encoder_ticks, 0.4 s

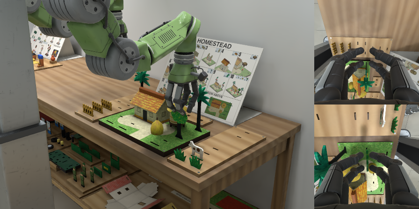R joints -10 -32 54 80 47 -129 -124, 388 -141 112, -1 1 -100, -100 -1 1, 12, tips 19 -14 146, 18 14 146, -18 14 147, -18 -14 146. L joints 15 -13 58 67 122 145 -73, 472 301 187, 0 0 -100, 100 0 0, 12, tips 18 14 147, 18 -14 147, -18 -14 147, -18 14 147. Torso joints 844. Base. Camera -409 -874 535, 64 68 -35, 73 -69 0
1935,1682,2667,2958,2578,585,632,12,19,-14,146,18,14,146,-18,14,147,-18,-14,146,2219,1903,2703,2805,3439,3700,1222,12,18,14,147,18,-14,147,-18,-14,147,-18,14,147,844,0,0,2048

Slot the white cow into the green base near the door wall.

2032,1684,2720,2948,2655,505,595,12,19,-14,146,18,14,146,-18,14,147,-18,-14,146,2218,1904,2702,2804,3439,3700,1223,12,18,13,146,18,-14,147,-18,-14,146,-18,14,147,844,0,0,2048
